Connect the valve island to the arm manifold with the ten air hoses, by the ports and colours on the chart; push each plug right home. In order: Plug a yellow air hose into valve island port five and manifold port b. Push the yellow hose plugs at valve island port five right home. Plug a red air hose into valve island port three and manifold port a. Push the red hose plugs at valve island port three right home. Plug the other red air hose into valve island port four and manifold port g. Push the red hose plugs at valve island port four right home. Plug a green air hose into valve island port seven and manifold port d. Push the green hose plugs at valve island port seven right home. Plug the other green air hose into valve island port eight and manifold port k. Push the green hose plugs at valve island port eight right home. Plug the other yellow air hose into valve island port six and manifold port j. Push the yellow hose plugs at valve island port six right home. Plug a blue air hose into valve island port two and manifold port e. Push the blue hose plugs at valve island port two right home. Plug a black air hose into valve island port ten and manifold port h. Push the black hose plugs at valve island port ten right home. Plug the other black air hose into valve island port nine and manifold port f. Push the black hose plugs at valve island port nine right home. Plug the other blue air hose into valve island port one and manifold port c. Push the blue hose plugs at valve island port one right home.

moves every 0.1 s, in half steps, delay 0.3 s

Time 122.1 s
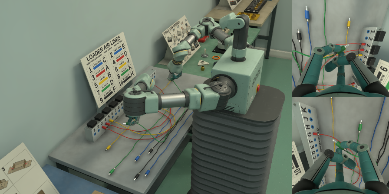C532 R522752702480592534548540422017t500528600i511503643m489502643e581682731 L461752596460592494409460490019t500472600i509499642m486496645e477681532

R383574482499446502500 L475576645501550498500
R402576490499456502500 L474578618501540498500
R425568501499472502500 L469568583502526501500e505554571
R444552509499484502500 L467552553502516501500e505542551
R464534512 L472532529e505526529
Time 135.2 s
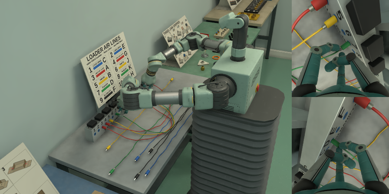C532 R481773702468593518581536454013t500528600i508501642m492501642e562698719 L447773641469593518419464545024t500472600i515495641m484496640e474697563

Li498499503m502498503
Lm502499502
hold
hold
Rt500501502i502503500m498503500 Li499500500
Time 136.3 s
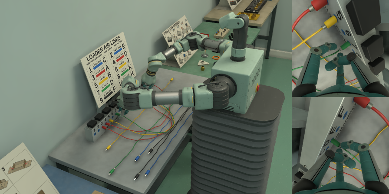C532 R481773702468593518581536454022t500528600i514505641m486505641e562698719 L447773641469593518419464545028t500472602i517491646m483490647e474697563

Rt500500502i498501503m502501503
Rm502500501
hold
hold
hold
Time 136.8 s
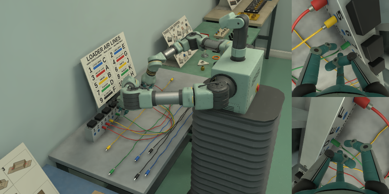C532 R481773702468593518581536454029t500528602i517509645m482509645e562698719 L447773641469593518419464545028t500472602i517491646m483490647e474697563

R507476495500504500500 L505476497500496500500
R515454494500510500500 L510454488499490502500
R535438492502528501500e505456507 L511438455500472503500
R558438493502546501500e510454510 L511436416500454503500
R578456493503562503500e511462509 L507454377500436503500
R589474495503570503500 L501470352500428503500
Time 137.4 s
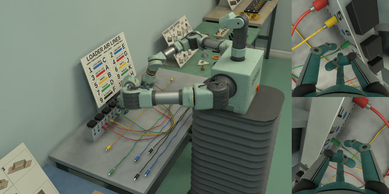C532 R481771702469593518581536453028t500528603i517509646m483509646e562697720 L447771641468593517418464544028t500472602i517491646m483490647e474696563

R593488496503574503500 L498486341500424503500
R595496497502574501500 L496496337500422503500
R595496497502576501500 L496496337499422502500e511490406
R597498498503576500500 L497498335499422502500
R596498496503576500500 L497496335497422503500
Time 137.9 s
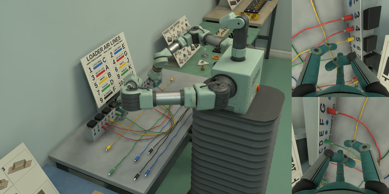C532 R496763701477592531555538426028t500528603i517509646m483509646e565689722 L448762617462592503408462507028t500472602i516491646m483490647e474689545

R596500496503576500500 L497500335497422503500
R596502496503576500500 L497502335497422503500
R595504497503576500500 L496502337497422503500
R594508499504576498500 L497508338497422503500
R592514500504574498500 L496514343496424502500
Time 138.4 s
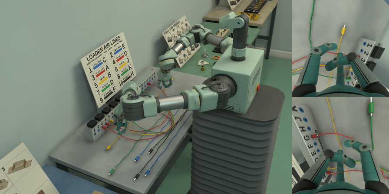C532 R515763700494592539513540409028t500528603i517509646m483509646e568689724 L446763585464592484417460461028t500472602i516491646m483490647e478689526

R586526502504568498500 L495524357496432502500
R572536507503558500500 L493534378496440502500
R553544514501544498500 L492542411497456500500
R536546519501530498500 L493544442497470500500
R522538518501518498500 L494536467499482502500
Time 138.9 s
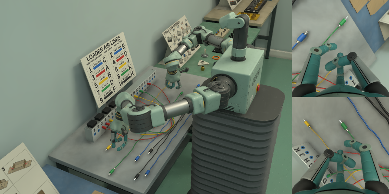C532 R532766700514591539470542414028t500528603i517509646m483509646e571694726 L445765555475591467445459428028t500472602i516491646m483490647e484691511

R513526513500510500500 L498524483
R508514506 L499512492
L503504497500498500500
hold
hold
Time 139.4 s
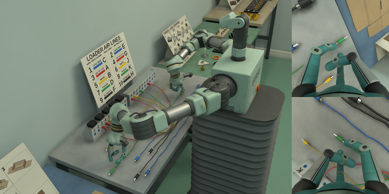C532 R538773703521591537456543421028t500528603i517509646m483509646e574700728 L444773545481591462459458419028t500472602i516491646m483490647e486695508

R502498501
hold
hold
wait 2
L502496501
hold
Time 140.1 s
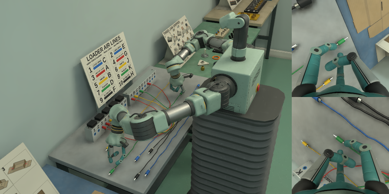C532 R538774703521591537455542421028t500528603i517509646m483509646e575700728 L444773545481591462459458419028t500472602i516491646m483490647e486695509

hold
hold
R510506510500502500500 L497506485500508500500
R514516521500504500500 L490516468500516500500
R517528524 L489530463
R515536520500504500500 L491536470
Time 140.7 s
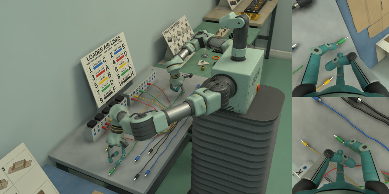C532 R538774703521591537455542421028t500528603i517509646m483509646e575700728 L443773545481591462459458419028t500472602i516491646m483490647e486695509

R510534513 L497534482
R507528508e497512497 L499528492
R502518504 Le495506509
hold
hold
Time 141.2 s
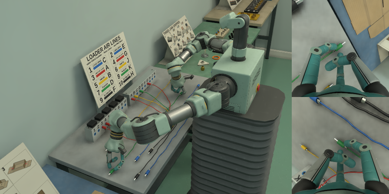C532 R540779706522591536454542422028t500528603i517509646m483509646e578704729 L441779540479591464453458422028t500472602i516491646m483490647e487698506

hold
hold
hold
Li494503500m499499500
Li487507493m501501500
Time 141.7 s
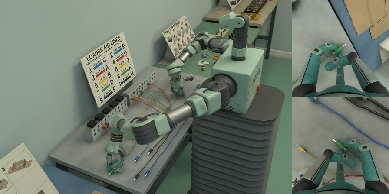C532 R540781707522591536454542422028t500528603i517509646m483509646e577703728 L441781540479591464453458422028t500472602i516491646m483490646e487698506

Li487507493m512507494
Li487507492m513507493
Li487506491m513507493
hold
Li486502492m510503496
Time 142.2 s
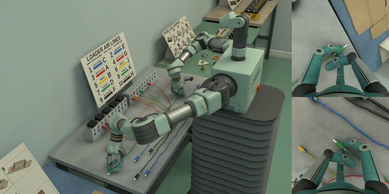C532 R540781707522591536454542422028t500528603i517509646m483509646e577703728 L441781540479591464453458422021t500472602i508496643m484491646e487698506

Lt500500499
Lt500501497i487500493m511501495
Lm512502495
hold
hold
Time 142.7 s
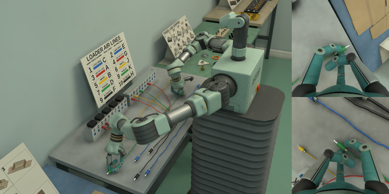C532 R540781707522591536454542422028t500528603i517509646m483509646e577703728 L441781540479591464453458422019t500472602i508500642m485495645e487698506

hold
hold
Ri493497501m507497501
Ri487493493m513493493
Ri487493493m513493493
Ri487493492m513493492
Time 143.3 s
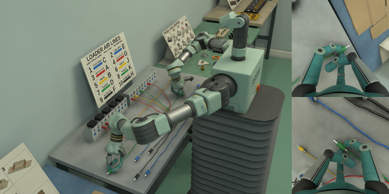C532 R540781707522591536454542422028t500528603i517509646m483509646e577703728 L441781540479591464453458422018t500473599i508500642m485495645e487698506

Ri486496492m514496492
Ri484498492m516499492
hold
Rt500500498
Rt500500499
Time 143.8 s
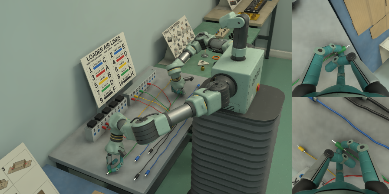C532 R540781707522591536454542422019t500528603i512503644m488503644e577703728 L441781540479591464453458422018t500473599i508500642m485495645e487698506

hold
hold
R505476497 L507476501
R510452490 L513450500
R524412480 L532410492
R542386467 L555382480
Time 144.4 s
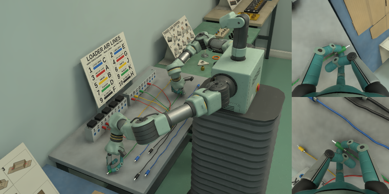C532 R540781707522591536454542422019t500528602i512503644m489503644e577703728 L441781540479591464453458422018t500473600i508500642m485495645e487698506

R577394449 L591390458
R611420436 L626416437
R636450425499504489500 L652448420500502500500
R639464427495504481500 L660464423500506500500
R603452452492492475500 L633452466500516500500
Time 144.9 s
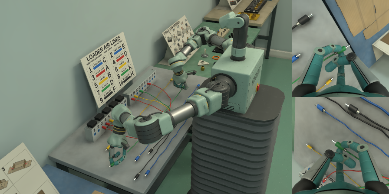C532 R546765701521591536454542422019t500528602i512504644m489503644e580693731 L449765537478591464453458422018t500473599i508500642m485495645e495691495

R556436488490476477500 L592436523498530499500
R497434529490454490500 L540434587500542497500
R456450557493438505500 L501448632500552497500e416468581
R430468574496426517500 L474466659500556497500e393464609
R418480583501422524500 L462478670500558497500
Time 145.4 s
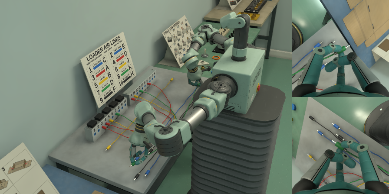C532 R566756691529589535462544418019t500528602i512504644m489503644e582688732 L474755529475591467447458427018t500473600i508500642m485495645e507690483

R414488584502422520500 L460486673501558498500
R411492585501426514500 L459492675501558498500
R410496586501428508500 L460498676503558497500
R408500588500432503500 L459502678503558497500
R410506589500432503500e536506509 L463508679503558497500
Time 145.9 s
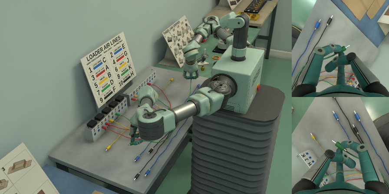C532 R551751705503591540500540408019t500528602i512504644m489503644e593680735 L468750559466591477423459451018t500473599i508500642m485495645e488685505

R412510586502434501500 L466512678501558498500
R418518583499434502500 L472518678501556498500
R422526581499436502500 L479526679501556498500
R427536577499438502500 L486536679501554498500
R432544574499440502500 L493544677501552498500
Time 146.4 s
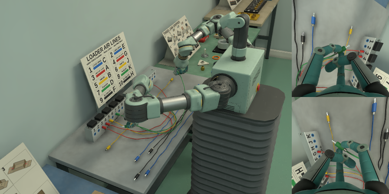C532 R535752720485592537535540415019t500528602i512504644m489503644e600680737 L461751589462592490411461479018t500473600i508500642m485495645e478684526

R436554569500442500500 L498554674501550498500
R440562565500444500500 L501562668501546498500
R443568557502452501500 L498568645503540500500
R448570548500462503500 L490570618502532501500
R454560538500476503500 L479560580502522501500
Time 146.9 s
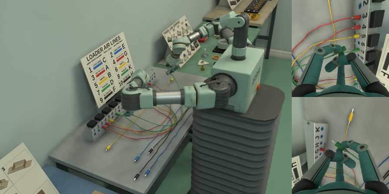C532 R519760736472592527568539438019t500528602i512504644m489503644e602687738 L458759627463593503408463514018t500473599i508500642m485495645e474691558

R460546527 L471548549
R469528516500494500500 L473530524
R478514508 L480514512
Re477502494
R494498501 L494498501e501500511
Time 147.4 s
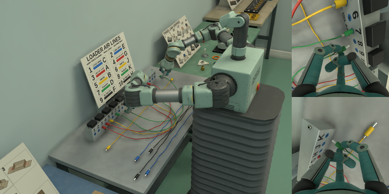C532 R510772745466592520579539453019t500528602i512504644m489503644e596694737 L455771647464593510412463529018t500473600i508500642m485495645e476700572

R500496500502500501500
hold
hold
hold
hold
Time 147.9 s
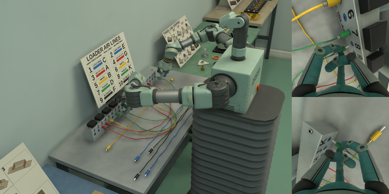C532 R508773746466592520579539453019t500528602i512504644m489503644e594694736 L453773648464593510412463530018t500473599i508500642m485495645e476700573

hold
hold
hold
R501496496 L501498496
R499496494 L499498494
hold
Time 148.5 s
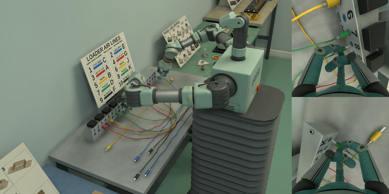C532 R508773746466592520579540454019t500528602i512504644m489503644e594694736 L453773648464593511412462530018t500473600i508500642m485495645e476700573

R499496494
hold
L503498497
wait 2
R497496497t500500501 L498498499t500499503
R496496499t500500499 L496498502
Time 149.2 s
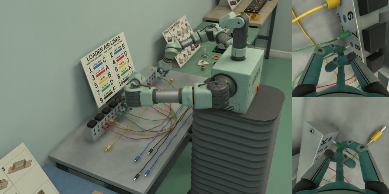C532 R507773746466592520579540454019t500528602i512504644m489503644e594694736 L452773647464593511412462530018t500473599i508500642m485495645e476700573

R492496501 L492498504t500499500
R490496502 L491498505500502500500
R489496504498498499500 L489498504501504498500
R489496504 L487496503501506498500
L490496500501506498500
